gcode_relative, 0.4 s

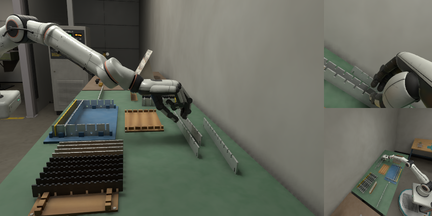R 834 -510 78, 47 -8 -88, 86 -17 48, 12, tips 21 50 176, 34 83 178, 9 84 178, -14 57 93, -30 56 84. Base. Camera 476 -1306 344, 33 91 -26, 94 -34 2

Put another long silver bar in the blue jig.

G91 G1 X12.0 Y-7.3 Z-8.2 A-0.4 B-0.7 C-0.2 S12.1
